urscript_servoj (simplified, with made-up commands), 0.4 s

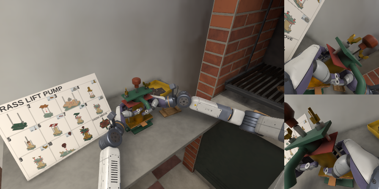R joints 45 37 -44 91 -110 31 -121, 668 -73 96, 11 91 -39, 99 -11 2, 52, tips 16 13 124, 21 82 126, 4 79 125, -13 73 122, -28 76 109. L joints 38 14 -32 82 81 -28 41, 669 -45 131, 2 -100 -3, -100 -2 -2, 54, tips 15 -13 124, 20 -82 126, 3 -82 126, -14 -81 122, -27 -76 109. Torso joints 586. Base. Camera 156 277 592, 68 -48 -55, -59 -81 -3
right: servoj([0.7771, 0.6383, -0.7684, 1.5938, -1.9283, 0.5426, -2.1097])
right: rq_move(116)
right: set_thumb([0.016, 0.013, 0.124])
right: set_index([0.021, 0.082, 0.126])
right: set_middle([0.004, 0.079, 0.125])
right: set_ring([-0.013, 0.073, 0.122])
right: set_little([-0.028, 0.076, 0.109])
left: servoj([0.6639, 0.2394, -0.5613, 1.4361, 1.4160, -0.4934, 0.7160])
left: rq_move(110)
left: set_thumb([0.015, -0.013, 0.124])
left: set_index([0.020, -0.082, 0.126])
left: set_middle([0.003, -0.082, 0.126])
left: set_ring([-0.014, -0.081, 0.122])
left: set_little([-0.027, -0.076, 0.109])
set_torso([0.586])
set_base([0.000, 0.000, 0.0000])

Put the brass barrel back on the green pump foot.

right: servoj([0.7755, 0.6426, -0.7695, 1.5969, -1.9273, 0.5489, -2.1059])
right: rq_move(0)
right: set_thumb([0.015, -0.011, 0.123])
right: set_index([0.021, 0.104, 0.125])
right: set_middle([0.005, 0.105, 0.125])
right: set_ring([-0.013, 0.100, 0.122])
right: set_little([-0.028, 0.099, 0.105])
left: servoj([0.6614, 0.2494, -0.5610, 1.4459, 1.4090, -0.5056, 0.7375])
left: rq_move(0)
left: set_thumb([0.015, 0.010, 0.123])
left: set_index([0.021, -0.106, 0.124])
left: set_middle([0.004, -0.107, 0.125])
left: set_ring([-0.013, -0.102, 0.121])
left: set_little([-0.028, -0.101, 0.104])
